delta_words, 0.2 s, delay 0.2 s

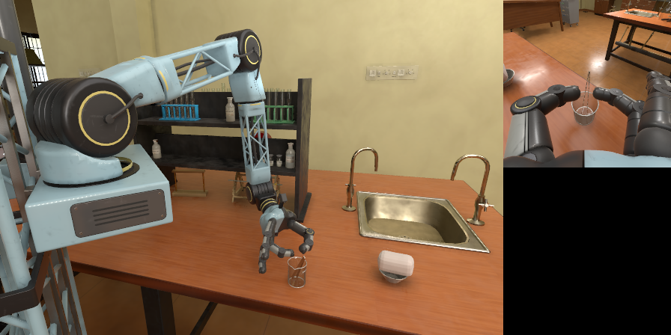R 123 480 728, 36 34 -87, -92 0 -39, 20, tips 0 -23 158, 30 108 170, 0 20 160, -30 106 170. Camera 583, -1 29 96, 100 2 0

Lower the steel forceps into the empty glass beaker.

R left 12 up 59 away 29 tipaway 0 open 30t500486502i500516488m500516501r500518487
